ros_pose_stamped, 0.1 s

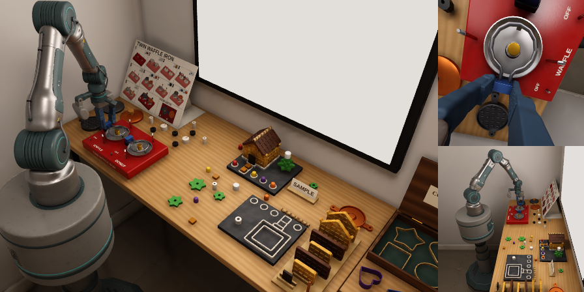R 385 346 76, -2 0 -100, -99 -10 2, 31. Base. Camera -216 -1058 1139, 52 57 -63, 74 -67 0
pose: {position: {x: 0.3851, y: 0.3458, z: 0.0759}, orientation: {x: 0.742, y: -0.670, z: -0.007, w: 0.009}}
gripper: {position: 0.0306}
base: {forward: 0.0000, left: 0.0000, turn_left: 0.000}

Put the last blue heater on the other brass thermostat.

pose: {position: {x: 0.3847, y: 0.3452, z: 0.0725}, orientation: {x: 0.742, y: -0.670, z: -0.007, w: 0.009}}
gripper: {position: 0.0177}
